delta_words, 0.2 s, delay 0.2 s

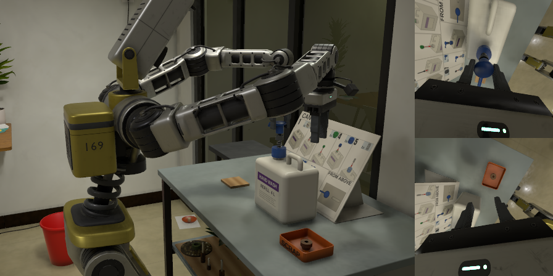R 294 301 1149, 0 100 0, -56 0 -83, 47. L 230 328 1396, 1 100 0, -93 0 -37, 39. Base. Camera 612, 0 26 97, 100 1 0

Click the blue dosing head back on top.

R right 0 tipaway 0 L down 18 tipaway 0 close 10 B500500500
